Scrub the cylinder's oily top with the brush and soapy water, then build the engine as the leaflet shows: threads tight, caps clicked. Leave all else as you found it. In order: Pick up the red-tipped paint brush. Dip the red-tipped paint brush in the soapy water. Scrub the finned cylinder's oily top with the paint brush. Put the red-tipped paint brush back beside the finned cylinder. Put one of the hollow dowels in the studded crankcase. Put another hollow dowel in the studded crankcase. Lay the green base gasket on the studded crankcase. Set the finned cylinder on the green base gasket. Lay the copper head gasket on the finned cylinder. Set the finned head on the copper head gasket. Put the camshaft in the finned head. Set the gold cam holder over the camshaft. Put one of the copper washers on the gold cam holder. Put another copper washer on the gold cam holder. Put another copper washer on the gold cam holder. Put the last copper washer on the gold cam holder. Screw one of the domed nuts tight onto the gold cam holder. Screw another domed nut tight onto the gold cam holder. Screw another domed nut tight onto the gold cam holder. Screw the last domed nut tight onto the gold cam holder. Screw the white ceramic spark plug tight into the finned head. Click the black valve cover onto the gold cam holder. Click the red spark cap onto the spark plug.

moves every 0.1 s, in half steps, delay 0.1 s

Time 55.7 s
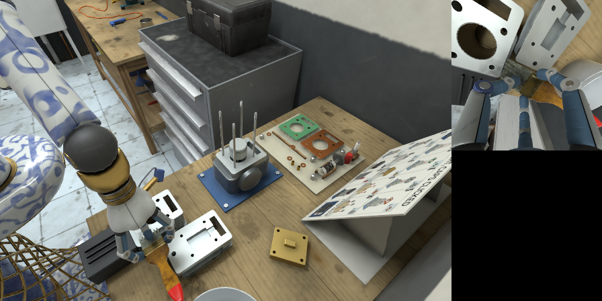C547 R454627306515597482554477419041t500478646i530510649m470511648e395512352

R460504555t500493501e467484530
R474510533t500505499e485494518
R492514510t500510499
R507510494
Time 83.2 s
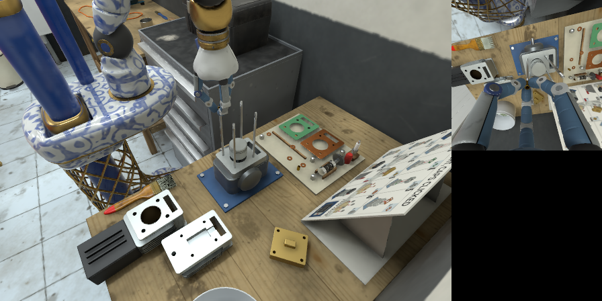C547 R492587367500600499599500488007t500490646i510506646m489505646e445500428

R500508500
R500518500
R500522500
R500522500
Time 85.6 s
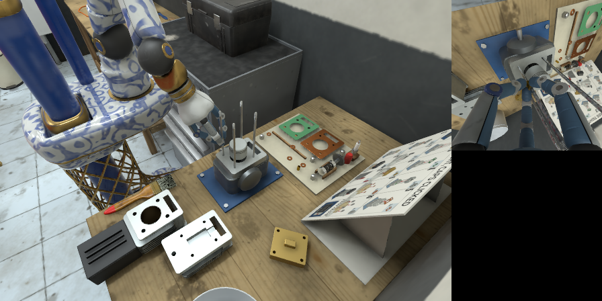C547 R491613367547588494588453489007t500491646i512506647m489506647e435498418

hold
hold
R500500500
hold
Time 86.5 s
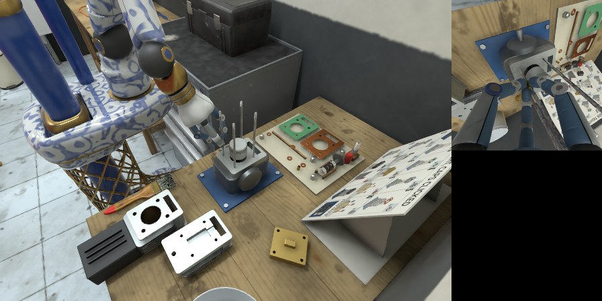C547 R491615367547588494587453489007t500491646i511506647m489506647e435498417

R499548502
R497538501
R498526499
R500512500
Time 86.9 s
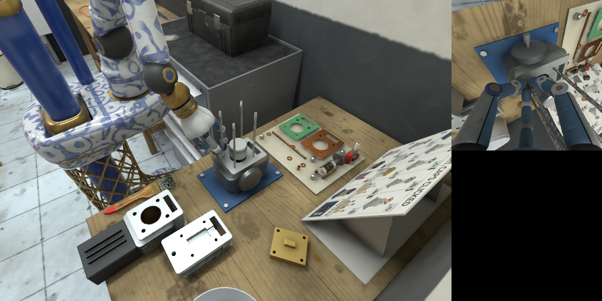C547 R491625367547588494587452489007t500491646i511506647m489506647e441502412

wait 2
Rt500498501
Rt500495501i500500499m500501499
Rt500492502i502502500m497502500
Rt500491502i503502500m496503500
Rt500491502i503502500
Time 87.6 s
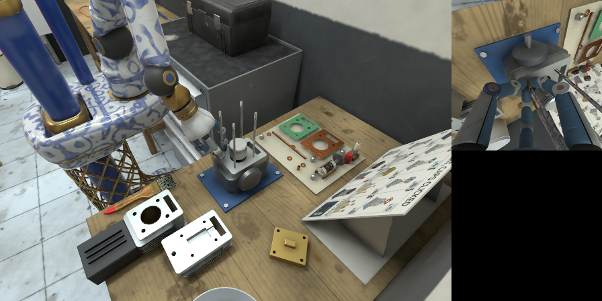C547 R491625367547588494587452489010t500490645i513507647m488507646e442503411

Rt500490503m498501500
Rt500490503
Rt500489504
R497498501499500502500t500489504
R496490500500500504500t500488504
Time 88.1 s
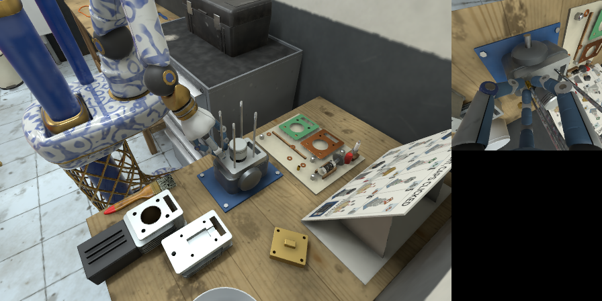C547 R491625367547588494587452489015t500487644i515508646m485508646e442503411

R489480502500500504500t500489504
R480472503500500504500t500492503
R471458504t500502500
R462444505t500506498
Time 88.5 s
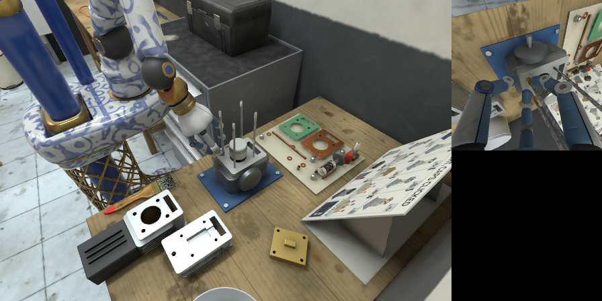C547 R489621367545589494589455489023t500476648i515508646m485508646e439501415

R462442505t500507498
R471452504
R480470501
R491488501
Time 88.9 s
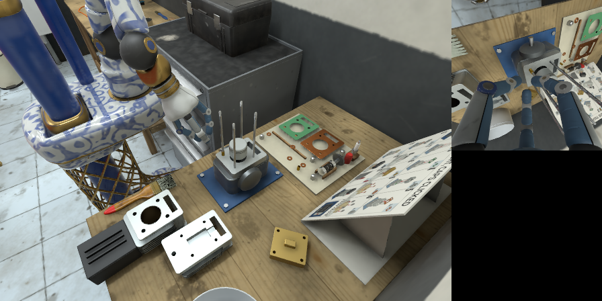C547 R481610368544589494589455489019t500482647i515508646m485508646e428495423

hold
hold
Rt500489500i506504500m494504500
Rt500486500
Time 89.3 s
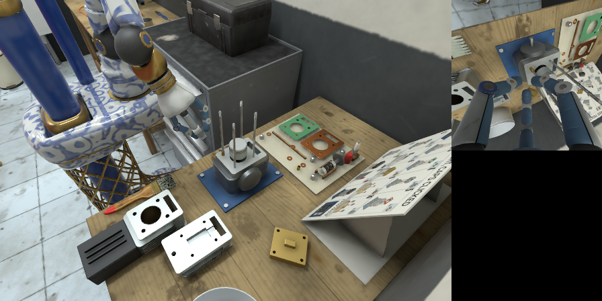C547 R479608368544590494589456489019t500482647i515509646m485509646e427495424

Rt500486500
Rt500483500
Rt500485500
Rm499500500
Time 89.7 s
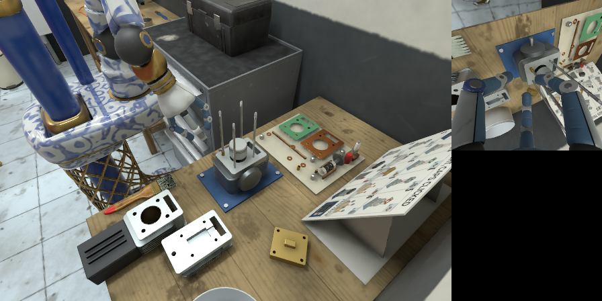C547 R479608368544590494589456489041t500462647i521512647m479512646e427495424

hold
hold
hold
R510518497
R520540497502498501500
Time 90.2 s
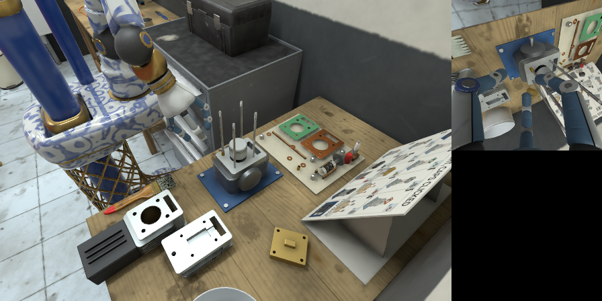C547 R480610368544590494589456489047t500455647i521512647m479512647e428495422

R527552496
R529554496
R527542497
R525528497
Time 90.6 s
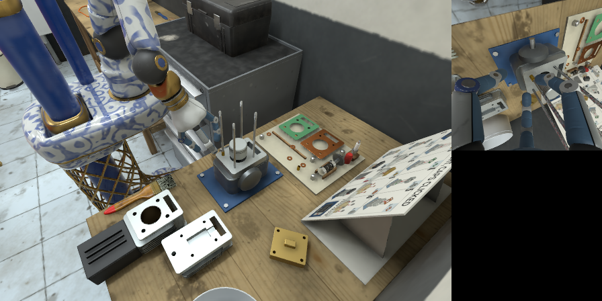C547 R486620367544590496589456489047t500455647i521512647m479512647e437499416

R522520498
R520516497
R513510499
hold
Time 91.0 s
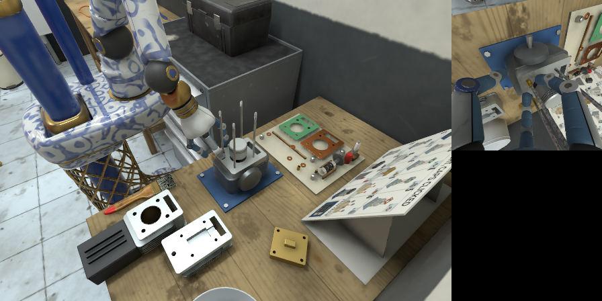C547 R491624367544590496589456489047t500455647i521512647m479512647e442502413

hold
hold
R500500500499500502500i497498501m504498501
hold
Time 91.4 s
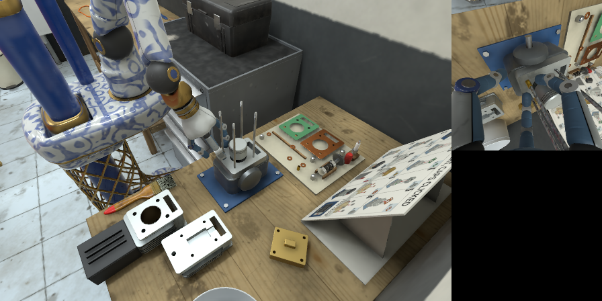C547 R491625367544590495589456489047t500455647i521512647m479512647e442503412

Ri497498501
Ri496498501m504498501
Ri496498501
Ri496498500m504498500
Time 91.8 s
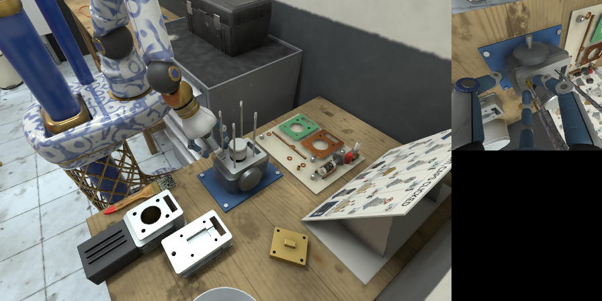C547 R491625367543590495589457490041t500455647i517510648m483510648e442503413

Ri495497499m505497499
Ri494497499m505497499
Ri494497499m505497499
Ri494496498m505497498
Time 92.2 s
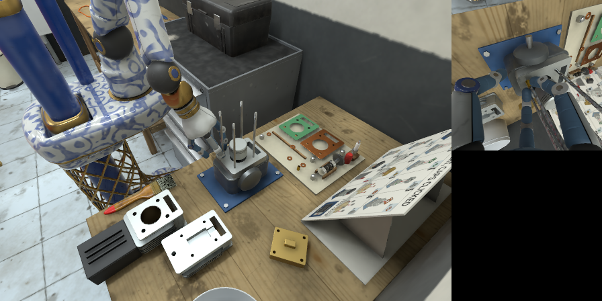C547 R491625367543590495589457490032t500455647i512507648m488507647e442503413

Ri493496497m506497498
Rm506497498
hold
R498504499
R498510499m505499498
hold
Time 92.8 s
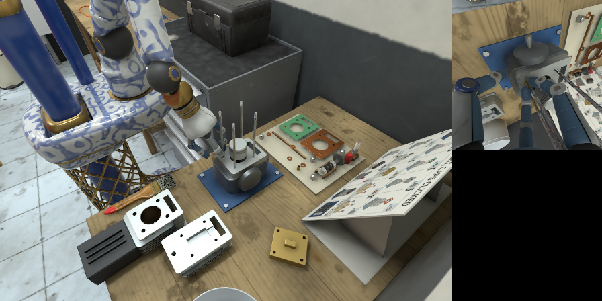C547 R491625367543590495589456490029t500455647i511505648m490504647e443503412

hold
R502502501
hold
Ri504502500m496502500
hold
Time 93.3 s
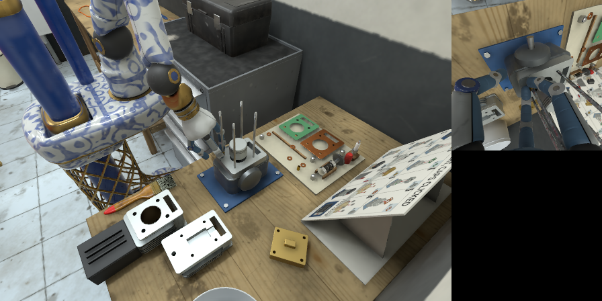C547 R491626367543590495589456490027t500455647i509503647m491503647e443503412

hold
Ri503503500m497503500
Ri503503500m497503500
Ri503503500m497503500
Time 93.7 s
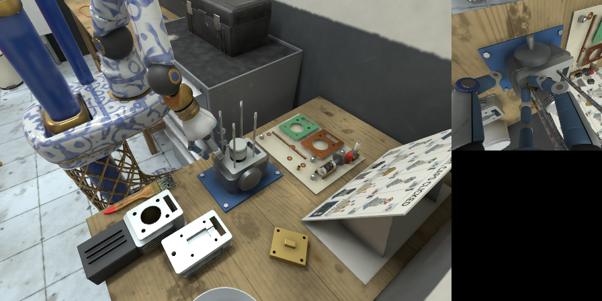C547 R491626367543590495589457490033t500455647i513506647m487506646e443503412

Ri503503500m497503500
Ri503503499m497503499
Ri503503500m496503500
Ri504503500m495503500
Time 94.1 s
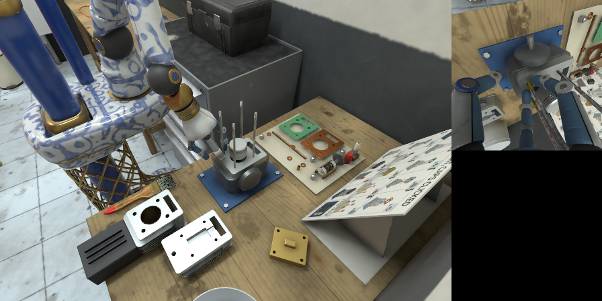C547 R491626367543590495589457490039t500455647i516509646m484509646e443503412

Ri504503501m495502501
hold
hold
R489488500
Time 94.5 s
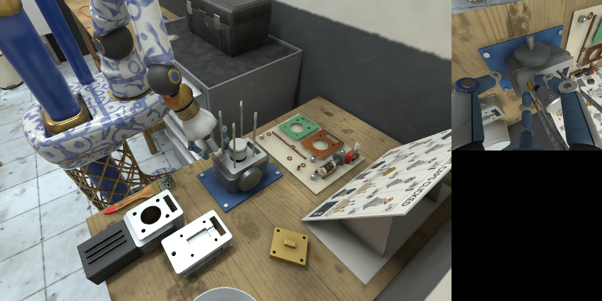C547 R491626367543590495589457490046t500455647i520512647m479512647e443503412

R478476502
R473468504
R473460504
R473448504
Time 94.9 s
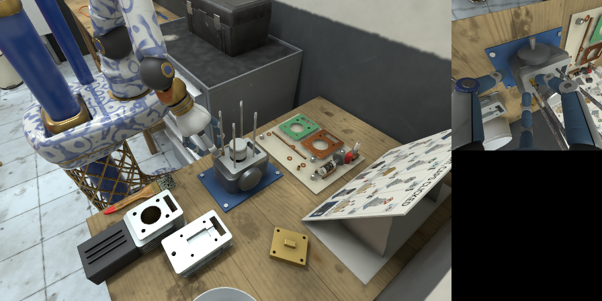C547 R487622367543590495589456490047t500455647i521512647m479512647e439501415

R471442504
R478452502
R487466501
R494482500
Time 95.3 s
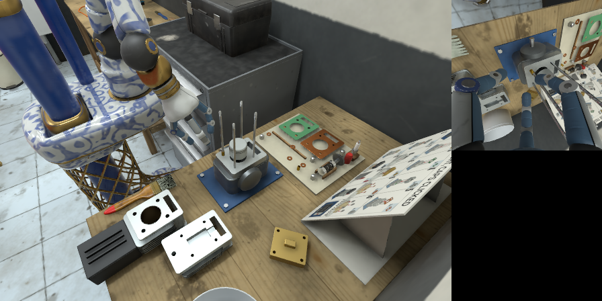C547 R481610368543590495589457490047t500455647i521512647m479512647e429496422

R498494499501498498500
hold
R500500500500500500500
R500500500
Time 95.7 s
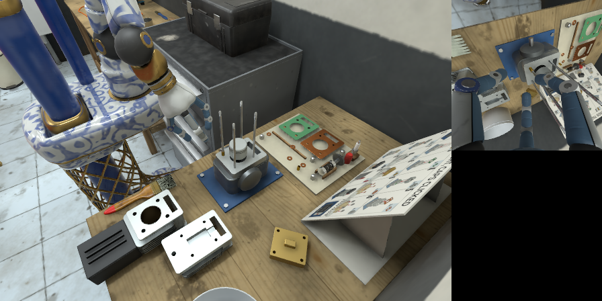C547 R480608368544590496589456490047t500455647i521512647m479512647e427495423

hold
R500498500t500503500i497498500m503499500
R502486501t500508500i495497500m505498500
R502470501t500512500
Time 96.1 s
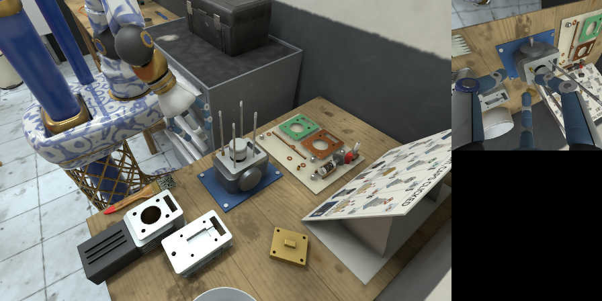C547 R480608368543590495589456490044t500456647i520511647m480511647e427495423

R506446500t500512500i496498500m505497500
R513424501499498502500t500512500m503498500
R526402499499496504500t500512500
R541388499500494506500t500512500
